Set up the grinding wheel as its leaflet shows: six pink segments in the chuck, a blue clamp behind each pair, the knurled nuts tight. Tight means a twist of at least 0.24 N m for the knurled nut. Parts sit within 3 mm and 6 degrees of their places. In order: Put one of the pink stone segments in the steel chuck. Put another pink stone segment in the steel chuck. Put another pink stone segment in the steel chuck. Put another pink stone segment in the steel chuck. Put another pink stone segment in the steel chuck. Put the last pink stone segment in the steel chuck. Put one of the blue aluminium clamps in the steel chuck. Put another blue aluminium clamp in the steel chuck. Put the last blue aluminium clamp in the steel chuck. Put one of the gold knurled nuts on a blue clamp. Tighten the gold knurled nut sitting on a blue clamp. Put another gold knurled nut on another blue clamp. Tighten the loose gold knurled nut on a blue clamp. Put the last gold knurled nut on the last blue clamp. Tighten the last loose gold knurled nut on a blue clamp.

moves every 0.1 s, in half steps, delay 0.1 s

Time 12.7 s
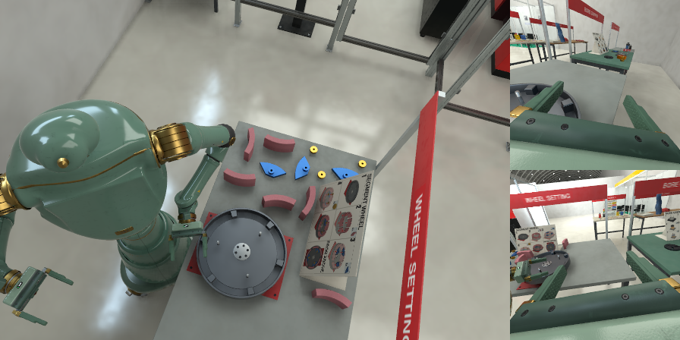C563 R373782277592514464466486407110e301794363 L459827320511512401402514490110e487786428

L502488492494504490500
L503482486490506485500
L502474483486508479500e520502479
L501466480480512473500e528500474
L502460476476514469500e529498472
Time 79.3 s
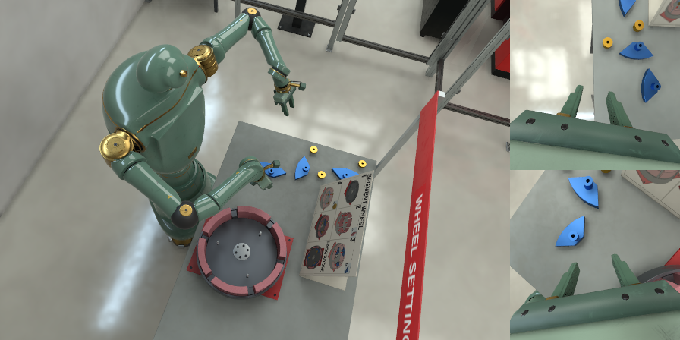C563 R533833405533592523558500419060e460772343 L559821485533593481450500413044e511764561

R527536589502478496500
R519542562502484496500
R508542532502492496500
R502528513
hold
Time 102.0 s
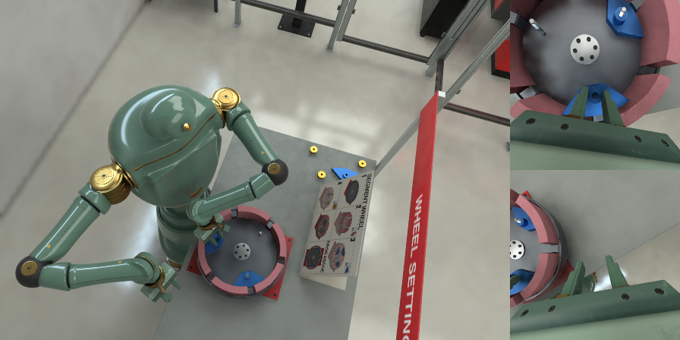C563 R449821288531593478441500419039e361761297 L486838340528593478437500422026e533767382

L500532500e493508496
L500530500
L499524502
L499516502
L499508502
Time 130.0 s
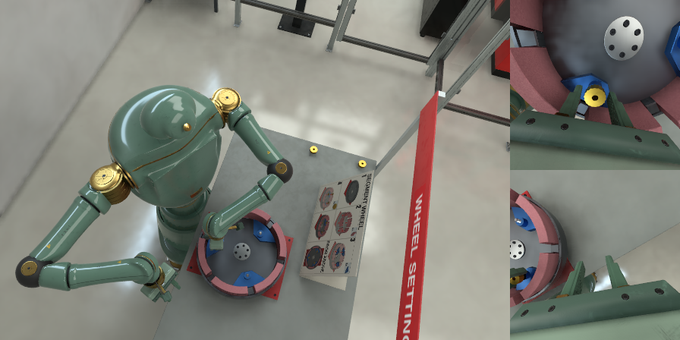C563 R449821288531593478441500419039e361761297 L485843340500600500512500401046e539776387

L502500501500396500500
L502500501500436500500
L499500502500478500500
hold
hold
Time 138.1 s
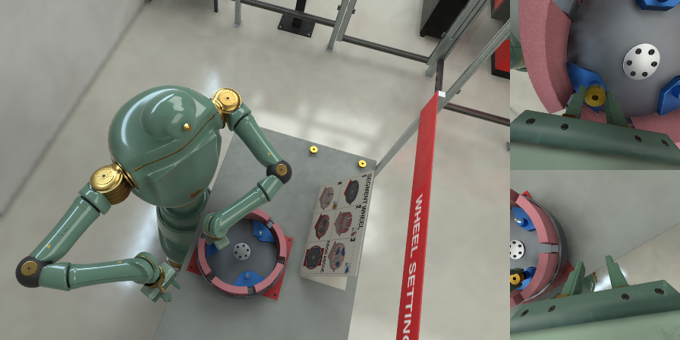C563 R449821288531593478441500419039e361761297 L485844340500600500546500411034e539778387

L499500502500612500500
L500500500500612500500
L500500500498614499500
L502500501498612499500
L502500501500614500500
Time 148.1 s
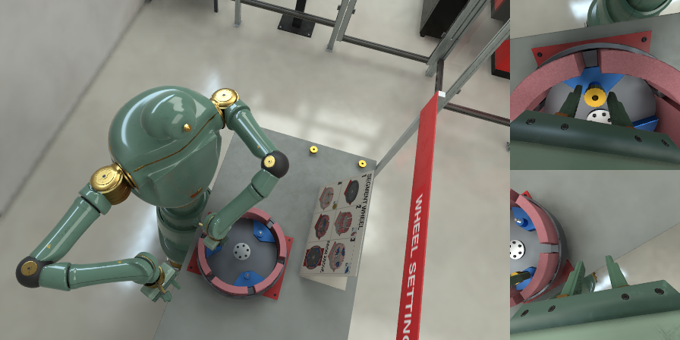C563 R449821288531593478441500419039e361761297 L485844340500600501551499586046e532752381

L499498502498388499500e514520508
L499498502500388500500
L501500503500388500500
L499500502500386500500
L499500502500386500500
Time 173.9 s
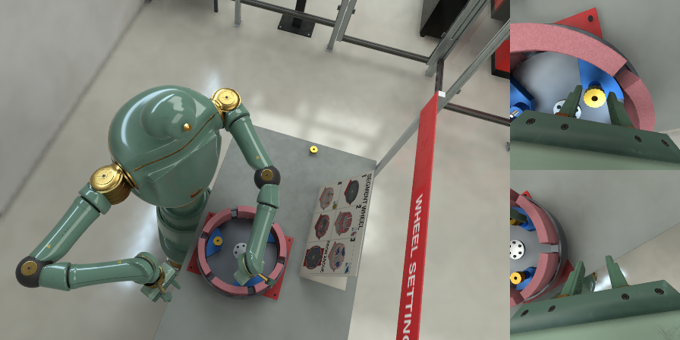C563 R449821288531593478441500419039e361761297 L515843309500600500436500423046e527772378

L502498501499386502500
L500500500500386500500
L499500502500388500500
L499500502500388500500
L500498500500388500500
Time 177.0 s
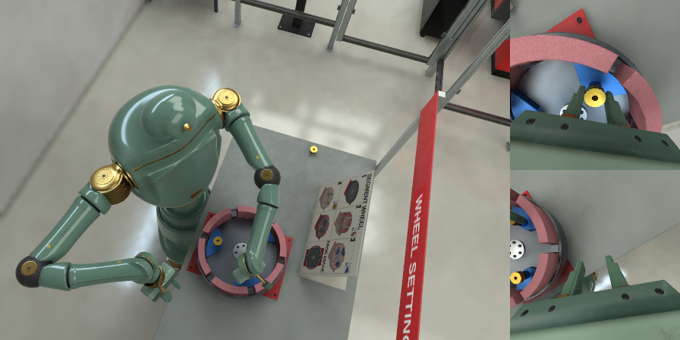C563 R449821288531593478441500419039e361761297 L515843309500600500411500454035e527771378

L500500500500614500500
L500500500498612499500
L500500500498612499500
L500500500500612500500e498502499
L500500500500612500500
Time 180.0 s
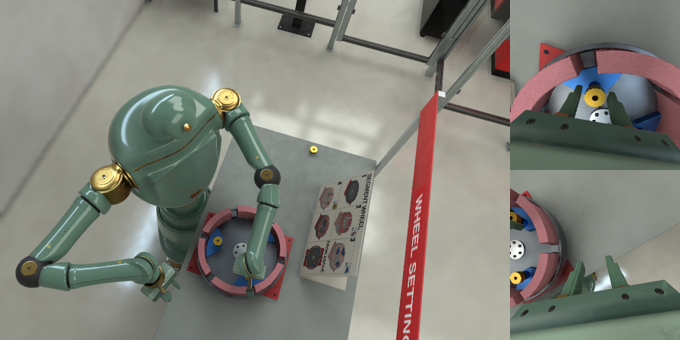C563 R449821288531593478441500419039e361761297 L515843309500600500400500509046e527771378

L499500502500388500500
L499498502500388500500
L499498502500388500500
L500498500500386500500
L502500501500388500500
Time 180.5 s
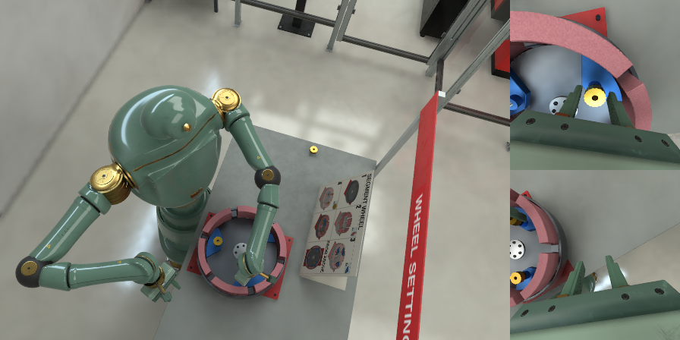C563 R449821288531593478441500419039e361761297 L515843309500600500445500416046e528773379

L499500502500388500500
L499498502500388500500
L500498500500388500500
L500500500500388500500
L499500502500388500500
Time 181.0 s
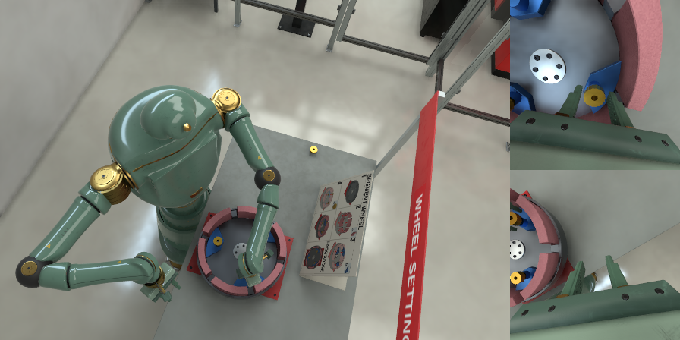C563 R449821288531593478441500419039e361761297 L515843309500600500549500413046e528775379

L499498502500386500500
L501498503499386502500e501518503
L500500500499414502500
L500500500500460500500
L499500502
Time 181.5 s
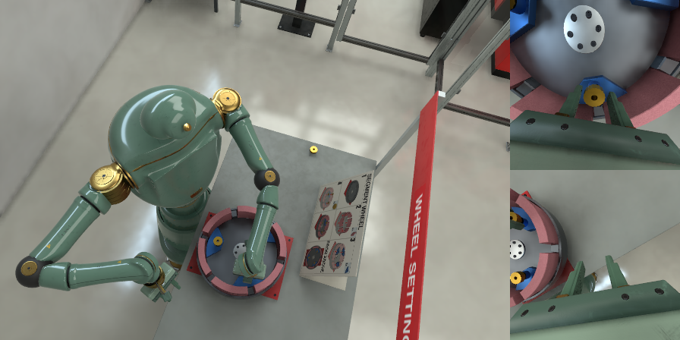C563 R449821288531593478441500419039e361761297 L515843309500600500599500487046e527779380

L499500502500500500500
hold
L499498502500500500460
L499498502500500500460
L502498501500500500465
hold
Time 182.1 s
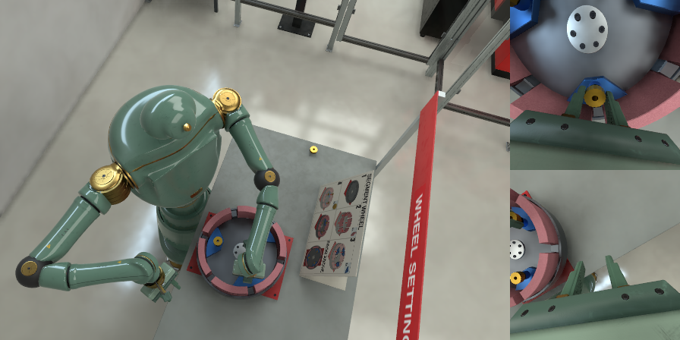C563 R449821288531593478441500419039e361761297 L515843309500600500599500488035e528779380

L500500500500526500500
L500500500500572500500
L500500500500604500500
L500500500501612498500
L500500500501614498500
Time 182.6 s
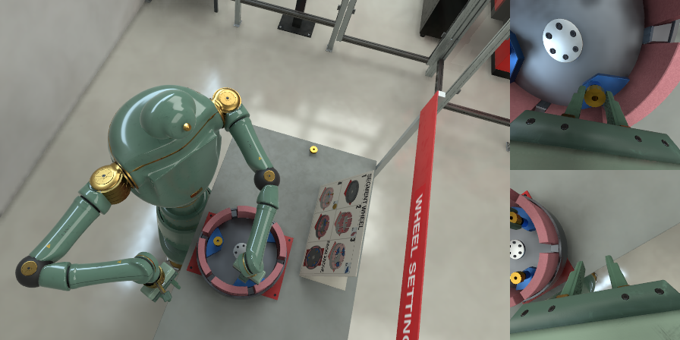C563 R449821288531593478441500419039e361761297 L515843309500600500577500436035e527777380

L500500500500614500500
L499500502500612500500
L499500502498612499500
L499500502500612500500
L499500502500612500500
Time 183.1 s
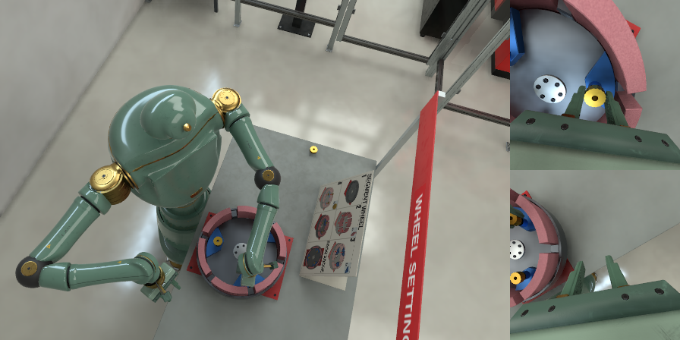C563 R449821288531593478441500419039e361761297 L515843309500600500478500402035e528774379

L499500502498612499500
L499500502498614499500
L499500502500614500500
L499500502500612500500
L499500502500612500500
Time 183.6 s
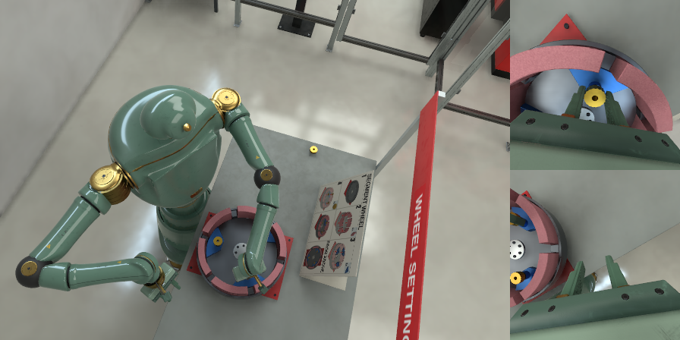C563 R449821288531593478441500419039e361761297 L515843309500600500404500474035e527771378

L499500502500614500500
L499500502500614500500
L500500500500612500500
L500500500500610500500
L502500501498612499500
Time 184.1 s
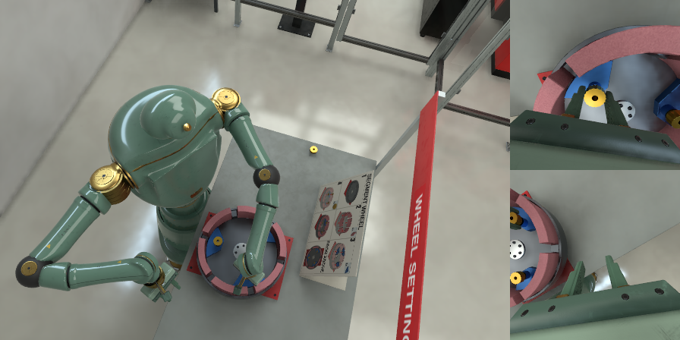C563 R449821288531593478441500419039e361761297 L515843309500600500432500573035e526769378

L502500501498614499500
L502500501500612500500
L500500500500614500500
L500500500498612499500
L500500500498586499500
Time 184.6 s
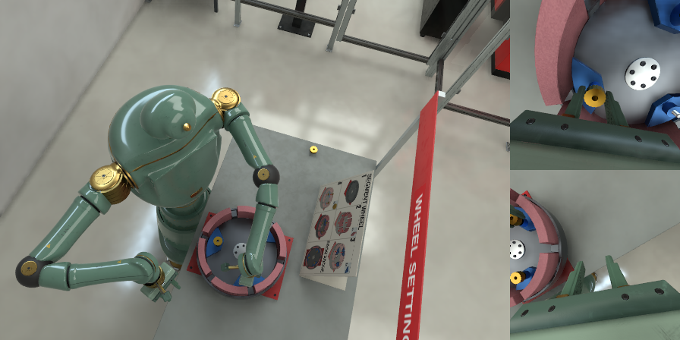C563 R449821288531593478441500419039e361761297 L515844309500600500533500594035e526768377

L500500500500540500500
hold
hold
hold
L500500500500500500511
hold
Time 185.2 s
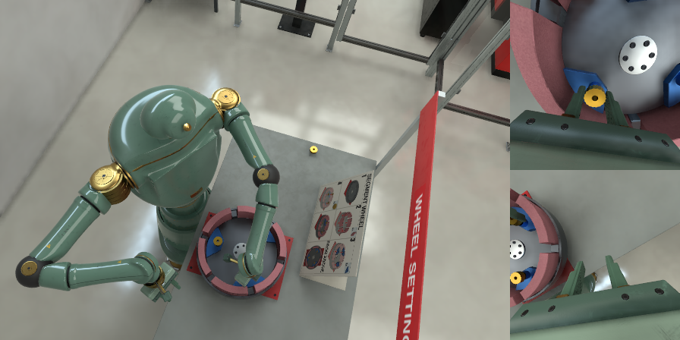C563 R449821288531593478441500419039e361761297 L515844309500600500558500581035e526767377

hold
hold
L500498500500474500500
L500498500500428500500e504512505
L499500502498398499500
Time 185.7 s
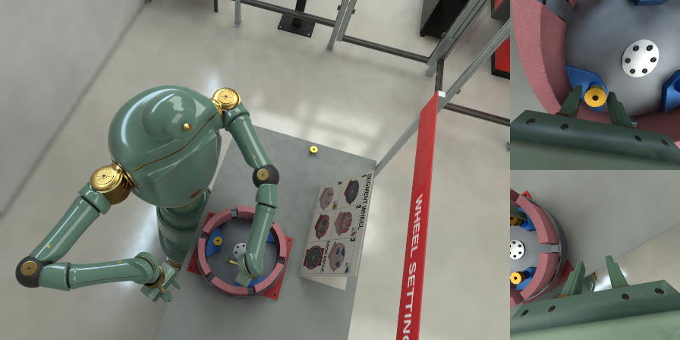C563 R449821288531593478441500419039e361761297 L515843309500600500545500589046e525768377

L501500503498388499500
L500498500500388500500
L499498502499388502500
L499500502500386500500
L500500500500388500500
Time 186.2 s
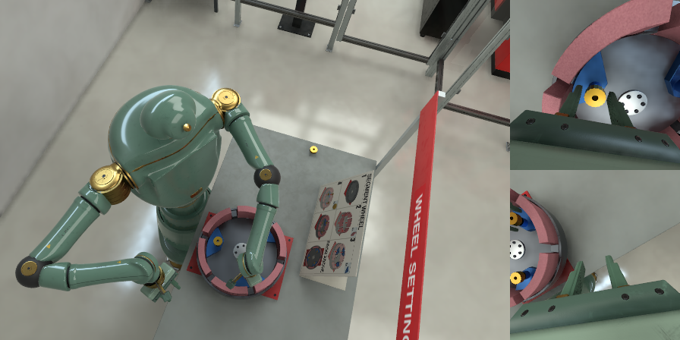C563 R449821288531593478441500419039e361761297 L515844309500600500443500582046e527770378

L500498500500388500500
L499498502500386500500
L499500502500388500500
L500500500498388499500
L500500500500388500500
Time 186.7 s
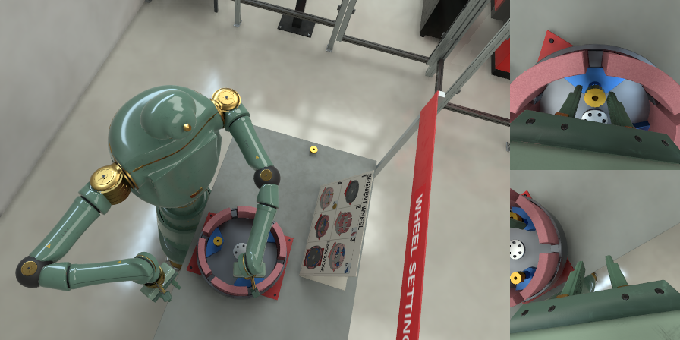C563 R449821288531593478441500419039e361761297 L515844309500600500401500488046e527771378

L499500502500388500500
L499498502500386500500
L501498503500388500500
L499498502500386500500
L500500500500388500500
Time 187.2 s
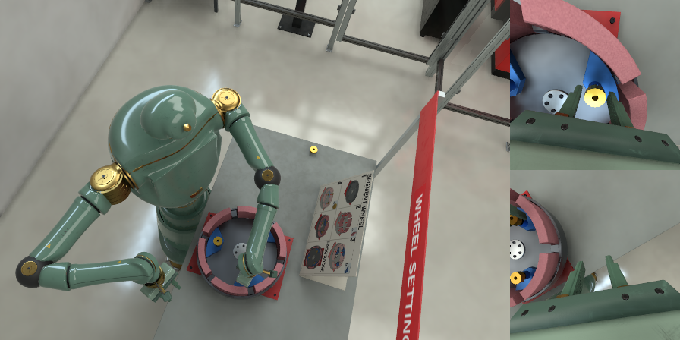C563 R449821288531593478441500419039e361761297 L515844309500600500464500407046e527773379

L500500500500386500500
L499498502500388500500
L501498503500388500500
L501500503500388500500
L500500500500386500500e498520504
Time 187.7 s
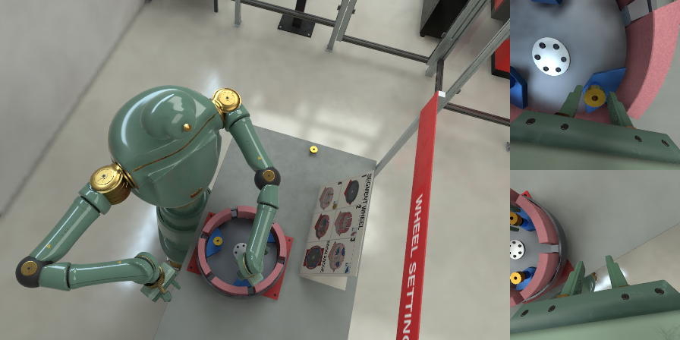C563 R449821288531593478441500419039e361761297 L515844309500600500567500425046e528776379

L500498500500388500500
L499500502500414500500
L499500502500458500500
hold
hold
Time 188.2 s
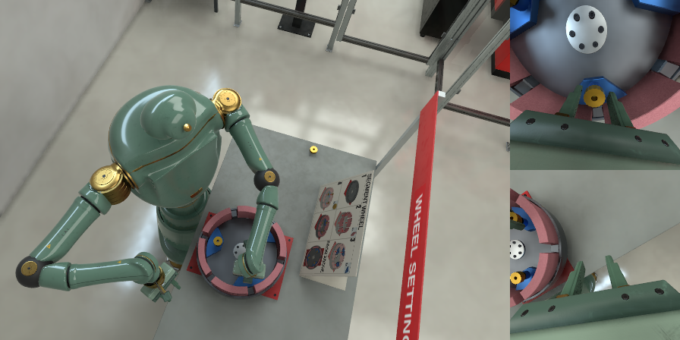C563 R449821288531593478441500419039e361761297 L515844309500600500599500488046e527779380

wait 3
L499498502
hold
hold
L499500502500500500460
L499500502500500500460
L500500500500500500460
L500498500
hold
L499498502498500499465
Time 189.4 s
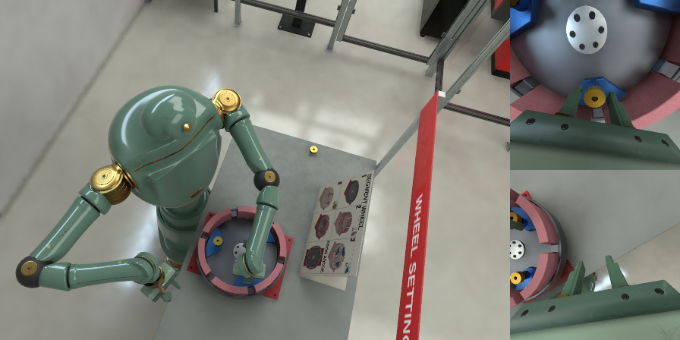C563 R449821288531593478441500419039e361761297 L515844309500600500599500488035e527779380

L499498502498508499500
L499498502500548500500
L500498500500590500500
L500500500500610500500
L499500502500612500500
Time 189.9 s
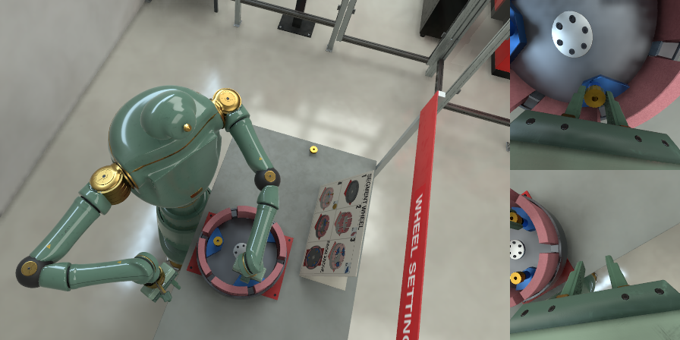C563 R449821288531593478441500419039e361761297 L515844309500600500588500453035e528778380

L499500502500612500500
L497500501501612498500
L497500501501614498500
L497500501500614500500
L498500504500612500500
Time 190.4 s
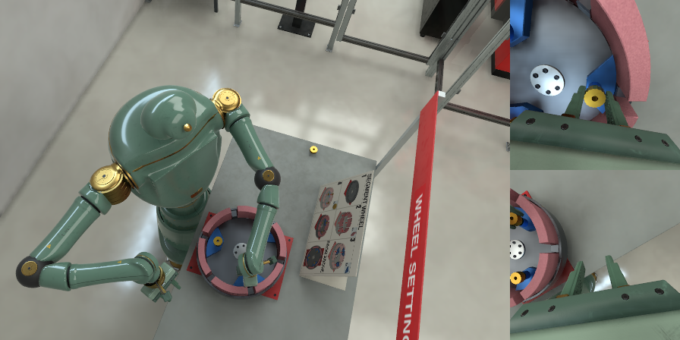C563 R449821288531593478441500419039e361761297 L515844309500600500500500400035e527775379

L498500504500614500500
L498500504500614500500
L498500504500614500500
L498500504500612500500
L498500504500612500500
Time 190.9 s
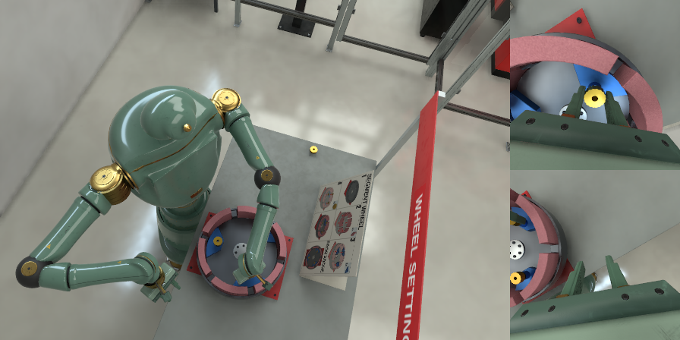C563 R449821288531593478441500419039e361761297 L515844309500600500411500454035e527772378

L498500504500612500500
L498500504500612500500
L500500504500612500500
L500500504500612500500
L500500504500612500500
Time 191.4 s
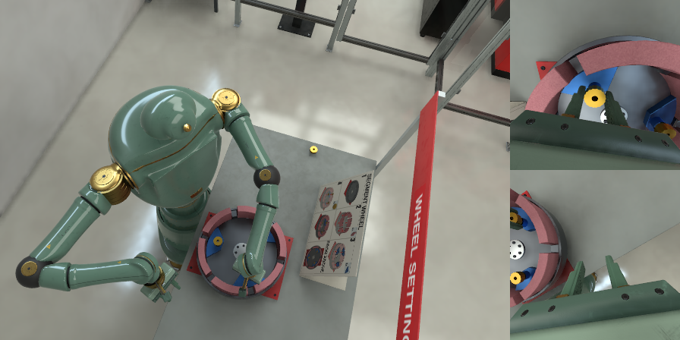C563 R449821288531593478441500419039e361761297 L515844309500600500418500557035e527770378

L501500503500612500500
L501500503498614499500
L501500503498612499500
L501500503500612500500
L502500501500606500500
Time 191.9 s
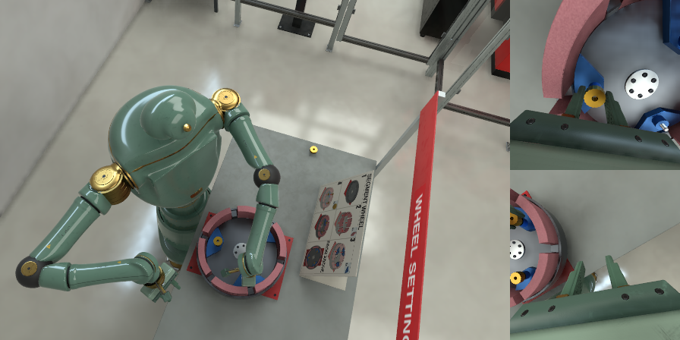C563 R449821288531593478441500419039e361761297 L514844309500600500511500599035e526768378

L502500501500564500500
L500500500498522499500
hold
hold
L500500500500500500511
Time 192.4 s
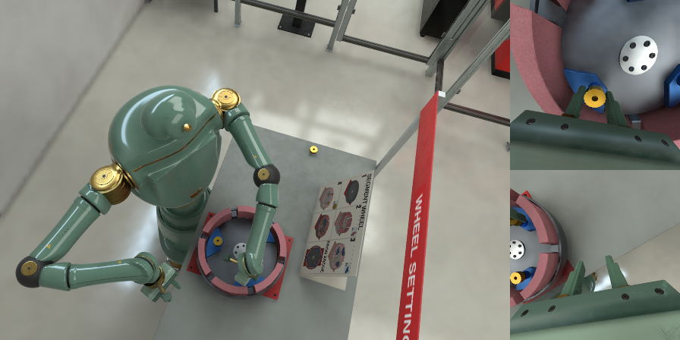C563 R449821288531593478441500419039e361761297 L514844309500600500559500581035e526768377

hold
hold
hold
L499498502500492500500
L501498503500452500500
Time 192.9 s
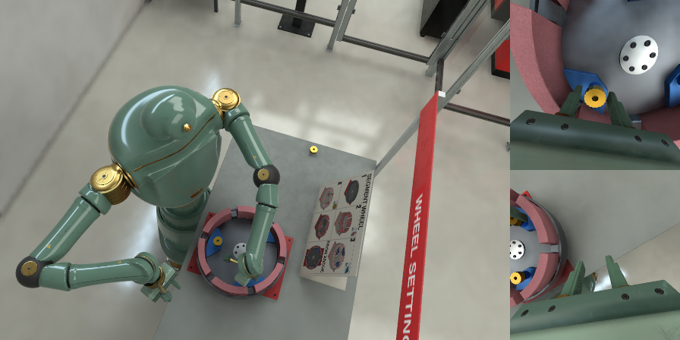C563 R449821288531593478441500419039e361761297 L515844309500600500559500581046e526768377

L502498501500408500500
L500500500500390500500e503512504
L499500502500388500500
L499498502500386500500
L500498500498386499500
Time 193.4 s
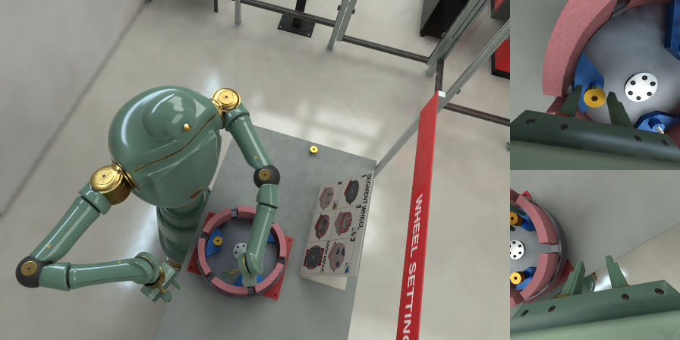C563 R449821288531593478441500419039e361761297 L515844309500600500483500599046e527769378

L500500500498386499500
L499500502500388500500
L499500502500388500500
L500498500500386500500
L500498500500388500500
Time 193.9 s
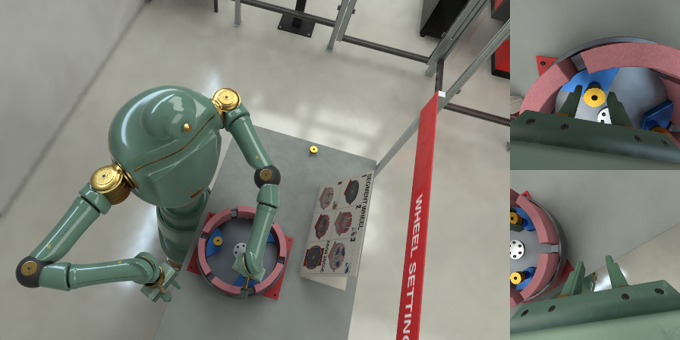C563 R449821288531593478441500419039e361761297 L515844309500600500405500530046e527771378

L499500502500386500500
L499500502500388500500
L499498502500388500500
L500498500498388499500
L500498500500388500500
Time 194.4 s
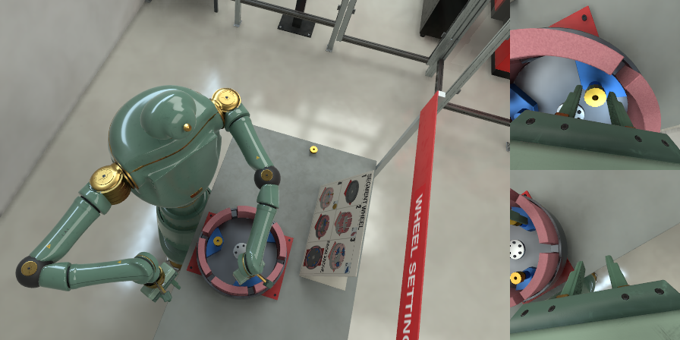C563 R449821288531593478441500419039e361761297 L515844309500600500429500430046e527772378

L502500501500386500500
L499500502500386500500e502516505
L499500502500388500500
L502498501500388500500
L499500502500386500500
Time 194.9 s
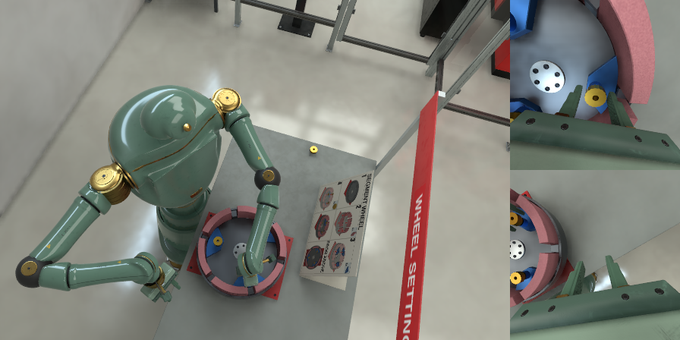C563 R449821288531593478441500419039e361761297 L515844309500600500529500404046e527775379

L499500502500386500500
L500498500500388500500
L500498500500394500500
L499500502500438500500
L499500502500478500500
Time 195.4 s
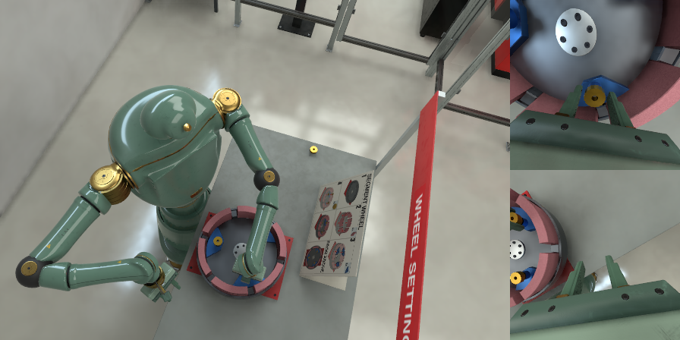C563 R449821288531593478441500419039e361761297 L515844309500600500598500479046e527778380

hold
hold
L500498500498502499460
L500498500498502499460
L500498500500500500460
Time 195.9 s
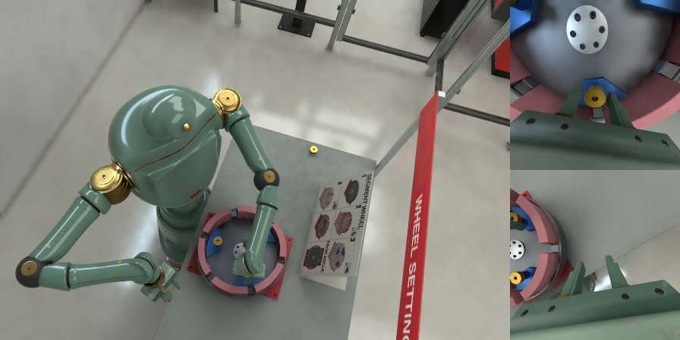C563 R449821288531593478441500419039e361761297 L515844309500600500599500488040e527779380

hold
L499500502500508500500
L499500502500548500500
L499500502500592500500
L499500502500610500500
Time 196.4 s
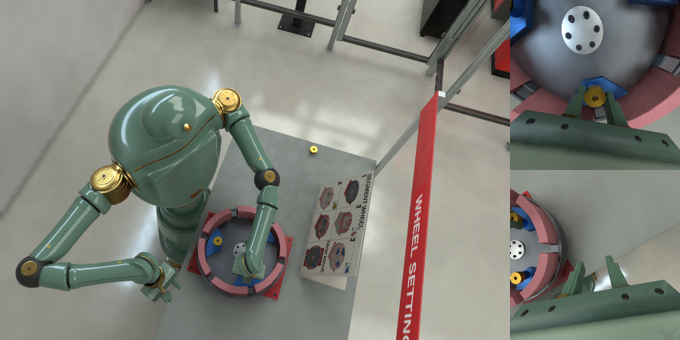C563 R449821288531593478441500419039e361761297 L515844309500600500596500473035e528778380

L499500502500612500500
L499500502500614500500
L499500502501614498500
L499500502501612498500
L499500502500614500500
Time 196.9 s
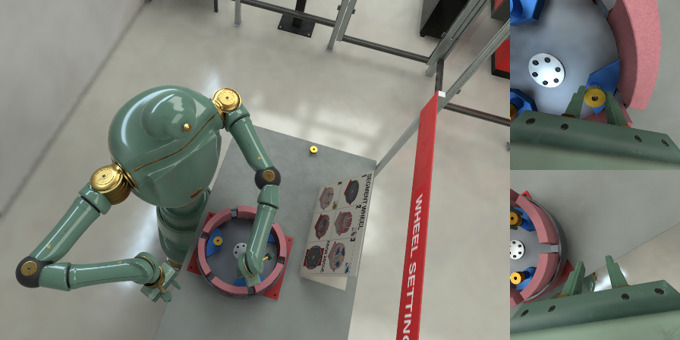C563 R449821288531593478441500419039e361761297 L515844309500600500522500402035e528775379

L498500504500614500500
L498500504501612498500
L498500504501612498500
L498500504500612500500
L498500504500612500500
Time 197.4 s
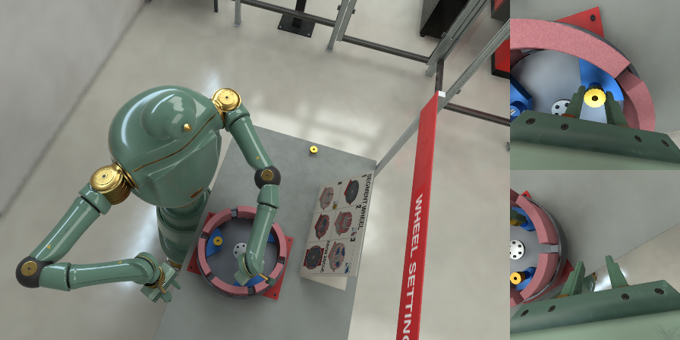C563 R449821288531593478441500419039e361761297 L515844309500600500423500436035e527772378

L498500504500612500500
L498500504501614498500
L498500504501614498500
L500500504500612500500
L500500504500612500500
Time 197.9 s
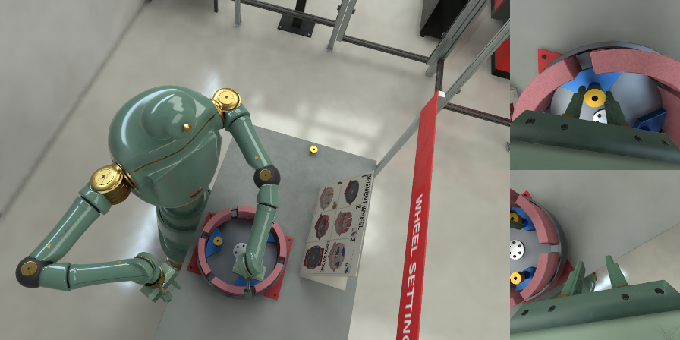C563 R449821288531593478441500419039e361761297 L515844309500600500408500538035e527770378

L501500503501612498500
L501500503501614498500
L501500503498612499500
L501500503498612499500
L499500502500612500500
